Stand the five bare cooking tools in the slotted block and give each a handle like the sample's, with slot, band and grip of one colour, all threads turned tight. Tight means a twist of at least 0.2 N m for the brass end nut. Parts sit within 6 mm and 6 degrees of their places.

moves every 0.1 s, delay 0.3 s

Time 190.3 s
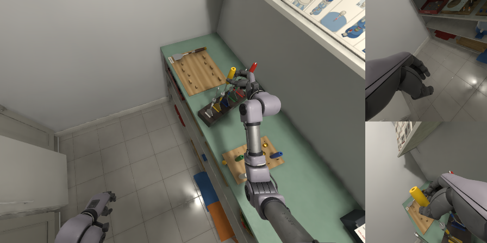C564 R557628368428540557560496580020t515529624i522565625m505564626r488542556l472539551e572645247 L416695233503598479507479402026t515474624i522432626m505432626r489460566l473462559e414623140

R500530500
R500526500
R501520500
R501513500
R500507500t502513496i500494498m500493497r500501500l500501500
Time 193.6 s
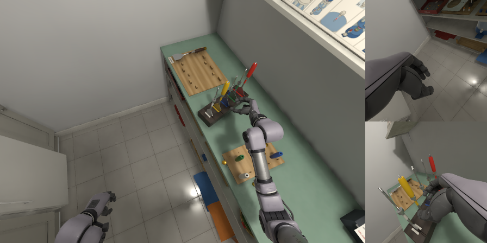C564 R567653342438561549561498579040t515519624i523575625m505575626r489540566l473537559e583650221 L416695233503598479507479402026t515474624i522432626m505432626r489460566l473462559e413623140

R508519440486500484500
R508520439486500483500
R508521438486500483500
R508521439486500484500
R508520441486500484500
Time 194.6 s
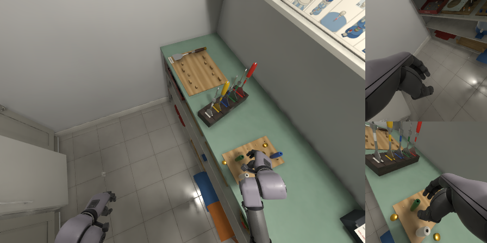C564 R578674278488599510561499579040t515519624i523575625m505575626r489540566l473537559e567646174 L416695233503598479507479402026t515474624i522432626m505432626r489460566l473462559e414623140

hold
hold
hold
hold
hold
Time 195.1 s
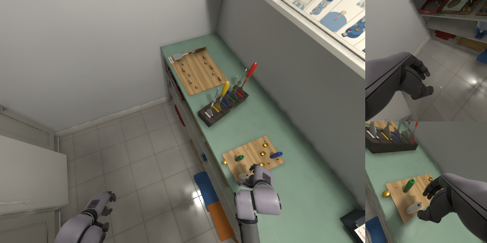C565 R580678264500600500561500579040t515519624i523575625m505575626r489540566l473537559e558642164 L416695233503598479507479402026t515474624i522432626m505432626r489460566l473462559e414623140

hold
R501503501
R501507501
R501514502
R501519502
R501521502
R501519502t500502500i500499500m500498500
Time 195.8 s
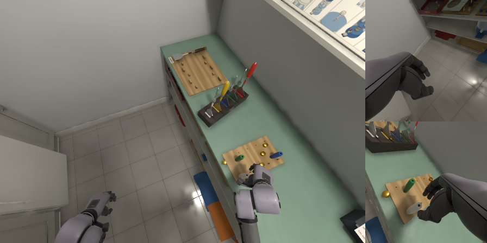C564 R581679265500600500561500579040t515519624i523575625m505575626r489540566l473537559e559642165 L416695233503598479507479402026t515474624i522432626m505432626r489460566l473462559e414623140

R500515501t500505500i500496500m500494500
R500512500499500500500t500505500
R500509500t500505500i500496500m500494500
R500506500t500504500i500496500m500494500
R500502500t500504500i500496500m500494500
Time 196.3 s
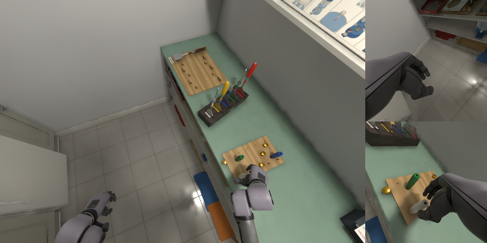C564 R581689266500600500561500579037t515521624i523573625m505573626r489540566l473537559e561642165 L416695233503598479507479402026t515474624i522432626m505432626r489460566l473462559e414623140

Rt500504500i500496500m500494500
Rt500504500i500496500m500494500
Rt500499500i500496500m500499499
Rt500499500i500496500m500500499
Ri500495500
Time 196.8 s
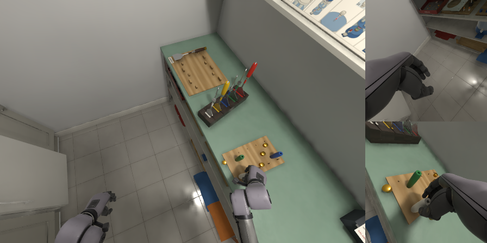C564 R581692266500600499561501579023t515527624i522567625m505564626r489540566l473537559e561642165 L416695233503598479507479402026t515474624i522432626m505432626r489460566l473462559e414623140

Ri500495500
Rt500508498i500498499m500497499
Rt501515496i500497498m500494498r500500497l500500498
Rt502519495i500495498m500493497
R500499500t501513497i500495498m500494498r500500497l500500497
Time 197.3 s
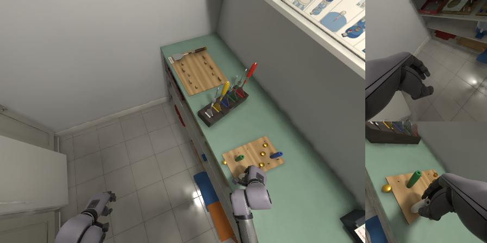C564 R581692266500600499561501579022t515526625i522562626m505563625r489540566l473537559e561642165 L416695233503598479507479402026t515474624i522432626m505432626r489460566l473462559e414623140

R500495500t501511497r500500497
R500489500i499494498r500500497l500500498
R500478500l500500498
R501470503r500500497l500500498
R506469511500496499500
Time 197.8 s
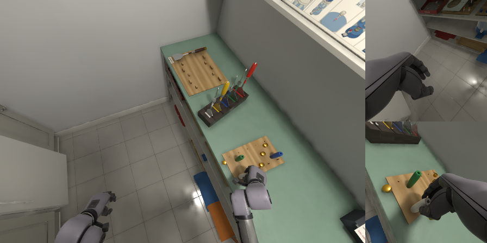C564 R581691266500600499561501579018t515529624i522563625m505563625r489540562l473537556e561642165 L416695233503598479507479402026t515474624i522432626m505432626r489460566l473462559e414623140

R513473521500492498500t501513497i499493498m500493497r500501497l500501498
R522478533500487497500t501511497i500494498l500501498
R526482541500484496500
R529484545500482496500t501512497r500501499l500501498
R529485546500482497500t501514496i499493498m500493497
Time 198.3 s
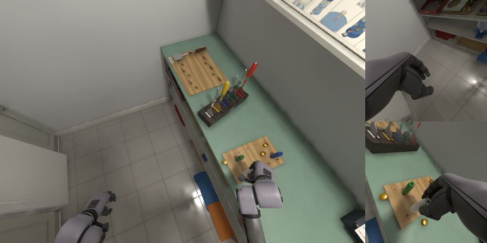C564 R583678270501600500557500582018t515529624i522563625m505562625r489540558l473537554e568644170 L416695233503598479507479402026t515474624i522432626m505432626r489460566l473462559e414623140

R529485545500482497500t501516496m500492497r500501499l500501499
R528485545501483497500t501516495i499492498r500501499l500501499
R527485545501482496500l500501500
R527485545501482496500l500501500
R527485545501482497500
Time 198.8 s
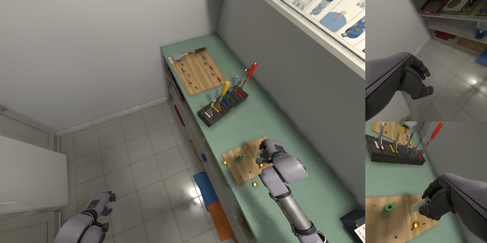C564 R598669293508600500528497596018t515529624i522562625m505562625r488542556l473539551e613633192 L416695233503598479507479402026t515474624i522432626m505432626r489460566l473462559e413622140

R525484544500484498500
R517481543500486499500
R505478541499489501500
R490474537498494504500
R478469534497497506500
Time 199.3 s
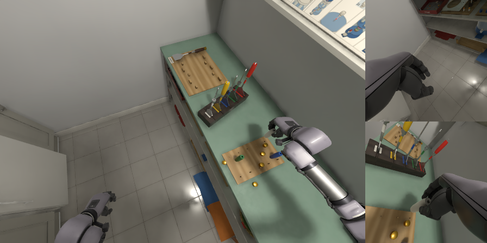C564 R613661316513599503496497600018t515529624i522563625m505562625r488543556l472540551e631616212 L416695233503598479507479402026t515474624i522432626m505432626r489460566l473462559e413623140

R467466532495500507500m500491496
R461463530494502509500t501510497i500494498m500493497
R457462530494504510500t501511497
R458463528494504509500t501510497
R457464528494504508500t501513497
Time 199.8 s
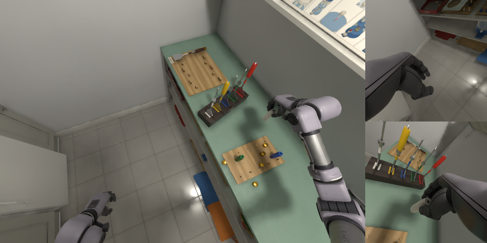C564 R607647335505600500486501599018t515529624i522563625m505562625r488543556l472540551e616627236 L416695233503598479507479402026t515474624i522432626m505432626r489460566l473462559e414623140

R456463528494504508500t501512497
R454466525496505506500t501511498i500495499
R451469521499506502500
R446473517502507497500t501512497
R443477514504508493500t501514496i500494498m500493497
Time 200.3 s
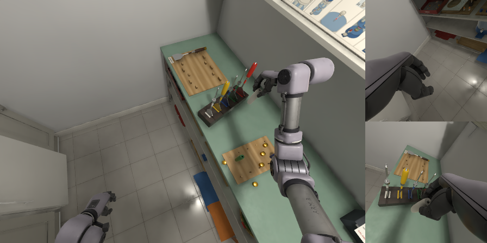C564 R583627350487599489491510599018t515529624i522562625m505562625r488543556l472540551e588626267 L416695233502598479507479402026t515474624i522432626m505432626r489460566l473462559e414623140

R442480511505509491500t501516496i499493498m500492497
R446483508506509490500t501516495i499492497
R459487505505507491500
R473492503503505494500m500491496
R489497501502502497500
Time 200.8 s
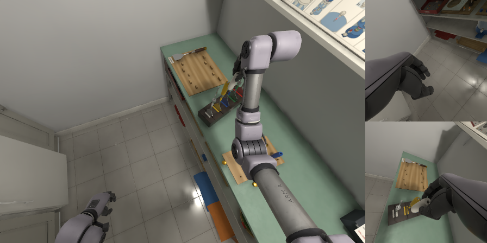C564 R555613359491599494505507600018t515529624i522562625m505562625r488543556l472540551e552618280 L416695233502598479507479402026t515474624i522432626m505432626r489460566l473462559e414623140

R496499501t501510497i500495498m500494497
Ri500495499
Rm500494498
Rt500512497
hold
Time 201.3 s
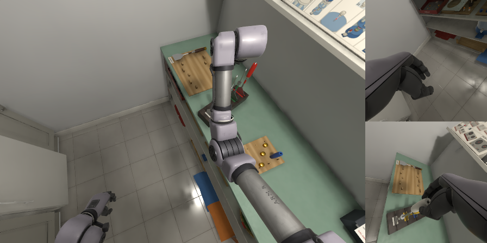C564 R543609361500600500513500599018t515529624i522562625m505562625r488543556l472540551e536615278 L416695233503598479507479402026t515474624i522432626m505432626r489460566l473462559e414623140

hold
hold
hold
R501503499499500500500
R502505498
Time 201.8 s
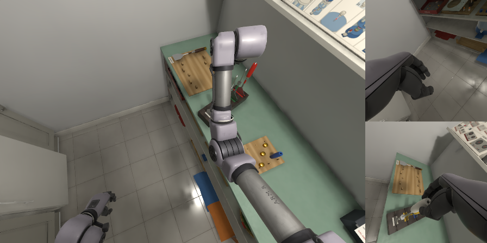C564 R543609361500600500513500599018t515529624i522562625m505562625r488543556l472540551e536615278 L416695233503598479507479402026t515474624i522432626m505432626r489460566l473462559e414623140

R502508498499500501500
R502509498499500501500
R502508498
R501506499
R500505500t502511497
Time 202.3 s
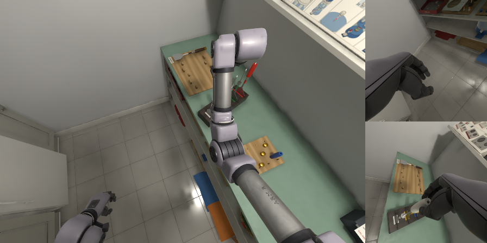C564 R543612360499600499513501599018t515529624i522562625m505562625r488543556l472540551e537616278 L416695233503598479507479402026t515474624i522432626m505432626r489460566l473462559e414623140

R500504500
R500504500
R500504500
R500503500
hold
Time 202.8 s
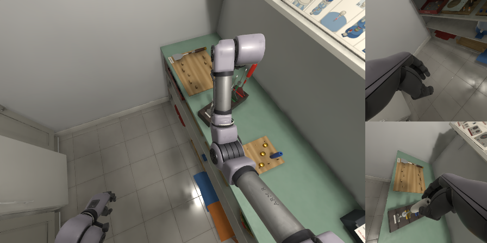C564 R544615360499600498513502599018t516529624i522563625m505562625r488543556l472540551e537618276 L416695233503598479507479402026t515474624i522432626m505432626r489460566l473462559e414623140

R500500500
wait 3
Rt500511497
hold
hold
R500502500
R500506500
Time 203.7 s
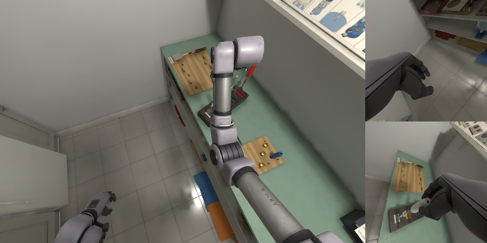C564 R544616360499600498513502599018t516529624i522563625m505562625r488543556l472540551e537619276 L416695233503598479507479402026t515474624i522432626m505432626r489460566l473462559e414623140

R500513500
R499519499
R499526499
R498528499
R498531498
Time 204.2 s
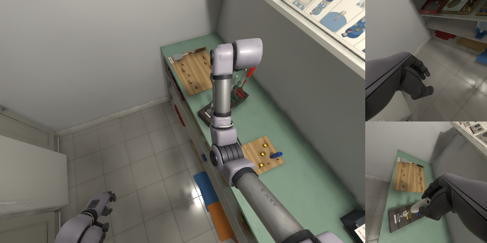C564 R544618360499600498513502599018t515529624i522563625m505562625r488543556l472540551e537620275 L416695233503598479507479402026t515474624i522432626m505432626r489460566l473462559e414623140

R498530498
R499526499
R499520500
R500513500
R500507500t500508499i500496499m500495498
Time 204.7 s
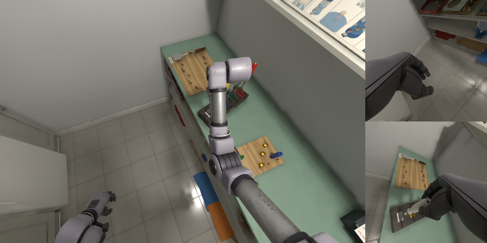C564 R543633359499600498513502599018t515529624i522563625m505562625r488543556l472540551e537628268 L416695233503598479507479402026t515474624i522432626m505432626r489460566l473462559e414623140

R500502500t500503499i500499499m500498499
Rt500499500i500501500m500501500
hold
Ri500501500m500501500
Rt500499500i500501500m500501500
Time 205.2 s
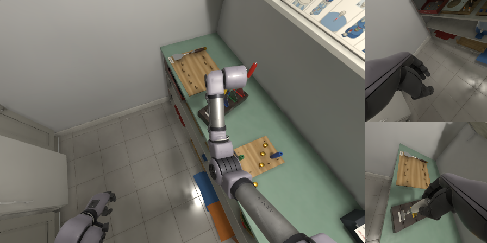C564 R543640359499600498513502599019t515528625i522563625m505562625r488543556l472540551e538630266 L416695233503598479507479402026t515474624i522432626m505432626r489460566l473462559e414623140

Rt500497500i500503500m500503500
Rt500493500i501508500m500509500r500499503l500499502
Rt500493500i501509500m500509500r500498506l501498505
Rt500496500i501506500r500498508l501497506
Rl500499505
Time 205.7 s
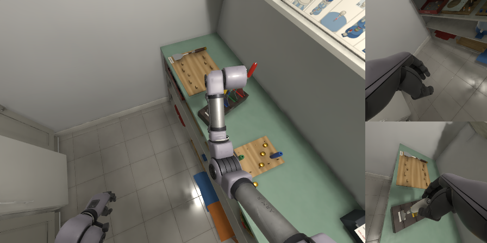C564 R542640359499600498513502599025t515525624i522566625m505565625r488543556l472540551e537630266 L416695233503598479507479402026t515474624i522432626m505432626r489460566l473462559e414623140

Rr500500504l500500504
Rr500500503
hold
hold
hold
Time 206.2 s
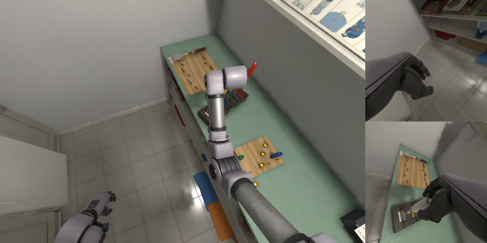C564 R542640359499600498513502599038t515520624i523573625m505573625r489540564l473538558e537630266 L416695233503598479507479402026t515474624i522432626m505432626r489460566l473462559e414623140

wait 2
R500494500
R500488500t500499500i500501500m500501500
R503479498500501500500
R509474494500503500500
R525476485503508501500
R540484476505512502500
R548492469505514503500
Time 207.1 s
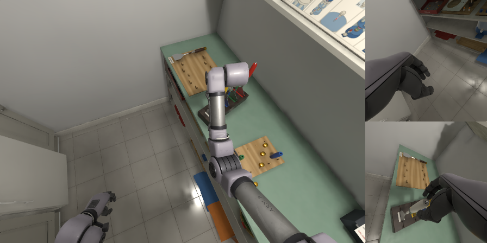C564 R543635359499600498513502599039t515520624i523574625m505574625r489540566l473538559e537629267 L416695233503598479507479402026t515474624i522432626m505432626r489460566l473462559e414623140

R550496466505515503500
R545503465505513503500
R538509464505510503500
R533517462505506503500
R529523461505504503500
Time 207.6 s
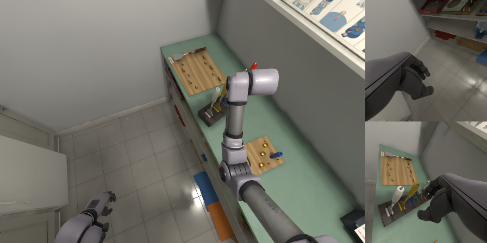C564 R563627346495600507534495594040t515519624i523574625m505574625r489540566l473538559e550636262 L416695233503598479507479402026t515474624i522432626m505432626r489460566l473462559e413623140

R526527460505503503500
R523529460504502504500
R520532461503501505500
R517535460503500506500
R512538461502498508500
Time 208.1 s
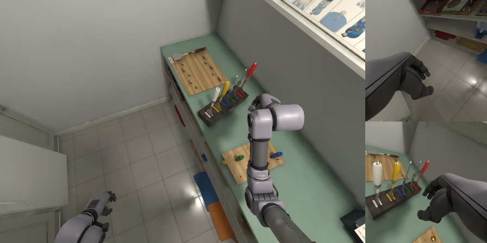C564 R580636326491598518545488588040t515519624i523574625m505574625r489540566l473538559e575648237 L416695233503598479507479402026t515474624i522432626m505432626r489460566l473462559e413622140

R509543461500497509500
R505546462499496510500
R502549461499496511500
R501548463499496511500
R502546465498495510500
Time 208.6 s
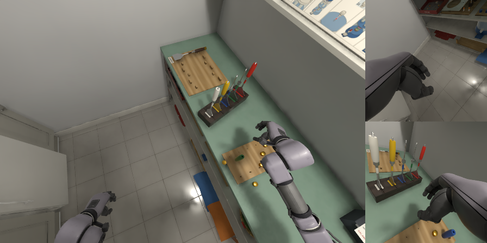C565 R587655306481596521545489588040t515519624i523574625m505574625r489540566l473538559e611636199 L416695233503598479507479403026t515474624i522432626m505432626r489460566l473462559e413622140

R502534475499496507500
R501521485499498504500
R500511493
R500504497
R501501500
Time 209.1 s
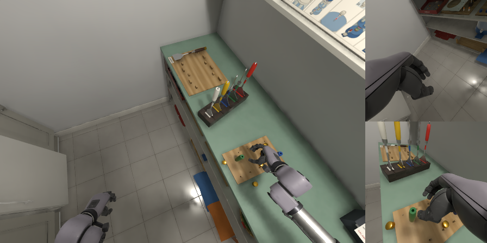C565 R587677288463591517540499592040t515519624i523574625m505574625r489540566l473538559e622619180 L416695233503598479507479403026t515474624i522432626m505432626r489460566l473462559e413623140

hold
hold
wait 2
R498502501
R496506502
R492511503
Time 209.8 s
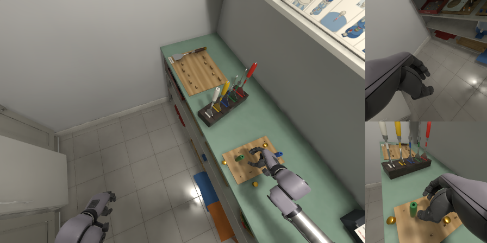C564 R587680286461591516539500592040t515519624i523574625m505574625r489540566l473538559e621620179 L416695233503598479507479402026t515474624i522432626m505432626r489460566l473462559e414623140

R489515504
R488516505
R490515504t500502500i500499500m500498500
R492514503t500505500i500496500m500495500
R494511502t500505500
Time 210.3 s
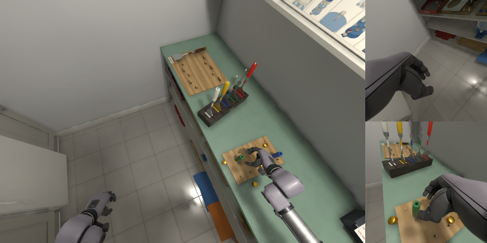C564 R584685287461591516539500592040t515519624i523574625m505574625r489540566l473538559e611629177 L416695233503598479507479402026t515474624i522432626m505432626r489460566l473462559e414623140

R497508502t500505500i500496500m500495500
R499505501t500504500i500496500m500495500
Rt500504500i500496500m500495500
Rt500504500i500496500m500495500
Rt500504500i500496500m500495500
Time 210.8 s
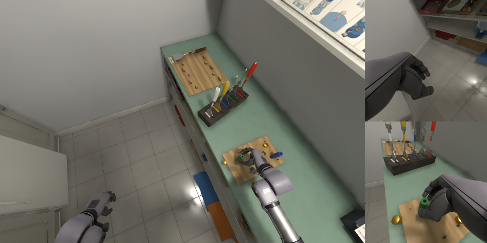C564 R580691289461591516539500592030t515524624i523570625m505569625r489540566l473538559e600637177 L416695233503598479507479402026t515474624i522432626m505432626r489460566l473462559e414623140

Rt500504500i500496500m500495500
Rt500499500i500495500m500500499
Rt500505499i500499500m500498499
Rt501512497i500497499m500495498r500500498l500500498
Rt502518495i500495498m500493497r500500497
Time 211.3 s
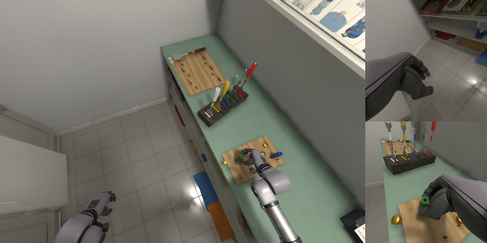C564 R580692289461591516539500592021t515528625i522565625m505563626r489540566l473538559e599638177 L416695233503598479507479402026t515474624i522432626m505432626r489460566l473462559e414623140

Rt501513496i500495498m500494497l500500497
Ri499493498m500493498r500500497
R499499500t501512497m500492498r500500497l500500498
R499493500l500500498
R500486501m500493497r500500497l500500498
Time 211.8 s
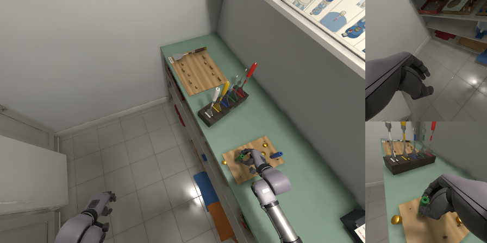C564 R580692289462591516539500592019t515530624i522565625m505563625r489540563l473538557e599638177 L416695233503598479507479402026t515474624i522432626m505432626r489460566l473462559e414623140

R502475504
R504465510500502501500t501514496r500501497l500501498
R507458523500505501500
R511457535500507500500t502516496m500492497r500501498l500501498
R512455543501508500500t502517495i499492498m500491496r500501498l500501498
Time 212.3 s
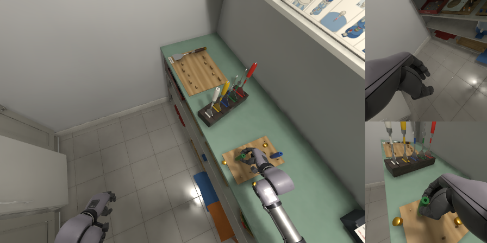C564 R580686289462591516539500592019t515529624i522564625m505562625r489540559l473538554e603636178 L416695233503598479507479402026t515474624i522432626m505432626r489460566l473462559e414623140

R513455545500508500500t502518495
R514455546500509500500r500501499l500501499
R514456546500509499500
R514456545500509499500
R514456546500509500500
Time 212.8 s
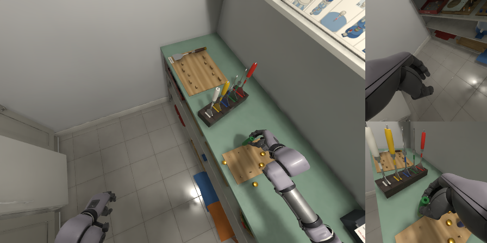C564 R586664307463590521550500587018t515529624i522564625m505562625r488542556l472540551e616632197 L416695233503598479507479402026t515474624i522432626m505432626r489460566l473462559e414623140

R513456546500509500500
R511458546500509499500
R508462546501510499500
R504467546501511499500
R500472547500511499500
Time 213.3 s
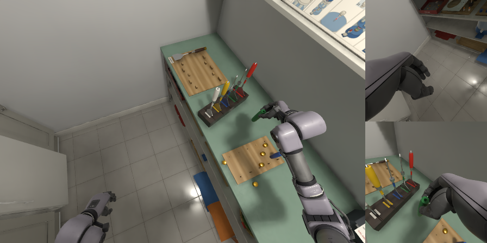C564 R593640332466590526563501577018t515530624i522564625m505562625r488543556l472540551e610636228 L416695233503598479507479402026t515474624i522432626m505432626r489460566l473462559e414623140

R496477547500511499500
R492480548500512499500
R489483548500512499500
R487485548500512499500
R487486549501512499500
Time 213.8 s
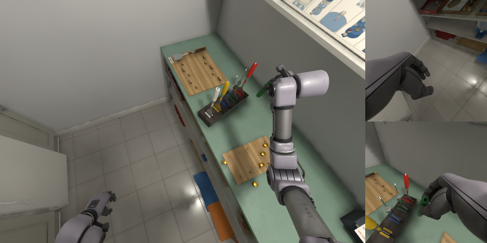C564 R596623356472590532577501564018t515530624i522564625m505562625r488543556l472540551e586632261 L416695233503598479507479402026t515474624i522432626m505432626r489460566l473462559e414623140

R488486546501511499500
R489487543501511499500
R491490534501509499500
R494495521500505499500
R497499510
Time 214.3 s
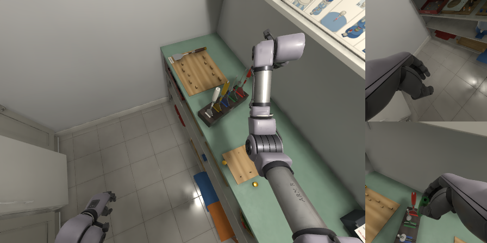C564 R590614381479591537588501547018t515530624i522564625m505562625r488543556l472540551e566614283 L416695233503598479507479402026t515474624i522432626m505432626r489460566l473462559e414623140

R499501503501501499500
hold
hold
hold
hold
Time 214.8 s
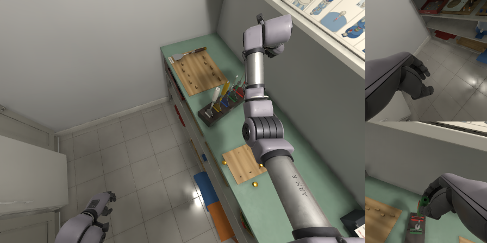C564 R588611392483591539592501539018t515530624i522564625m505562625r488543556l472540551e561601289 L416695233503598479507479402026t515474624i522432626m505432626r489460566l473462559e414623140

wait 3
R498500499
R496501498499500499500
R493502497499500497500
R491502496499500496500
R490503495499500496500
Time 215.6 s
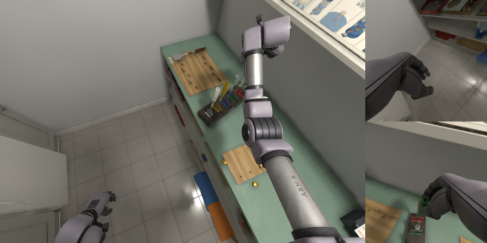C564 R588611391484591539592500539018t515530624i522564625m505562625r488543556l472540551e561602289 L416695233503598479507479402026t515474624i522432626m505432626r489460566l473462559e414623140

R490503495499500497500
R494504497
R498504499500500499500
R500505500
R500504500
